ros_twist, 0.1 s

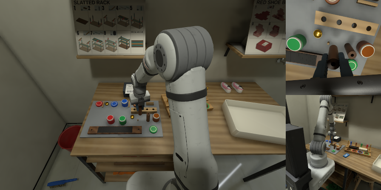R 505 168 135, 1 0 -100, 29 -96 0, 22. Base. Head 0 44. Camera 6 150 733, 72 0 -69, 0 -100 0

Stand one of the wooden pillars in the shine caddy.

twist: {linear: {x: 0.079, y: -0.195, z: 0.112}, angular: {x: 0.01, y: -0.03, z: -0.13}}
gripper: {position: 0.012}
cmd_vel: {linear: {x: 0.000, y: 0.000}, angular: {z: 0.00}}
head: {pan: 0.00, tilt: 0.00}
